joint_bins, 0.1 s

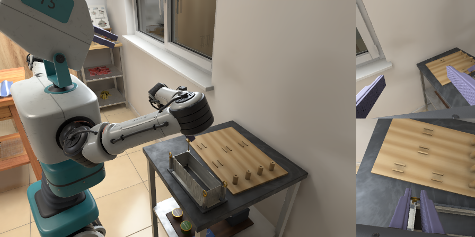R joints 125 44 -117 128 -103 73 92, 470 -184 145, 51 -7 -86, -12 -99 1, 19. L joints 99 82 -31 126 -71 80 25, 376 250 464, 78 -46 -42, -51 -86 -1, 128. Torso joints 391. Base. Camera -84 -820 719, 53 68 -50, 79 -61 0

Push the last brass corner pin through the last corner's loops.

126 126 122 129 122 124 133 0 128 128 128 128 128 128 128 255 128 128 128 128
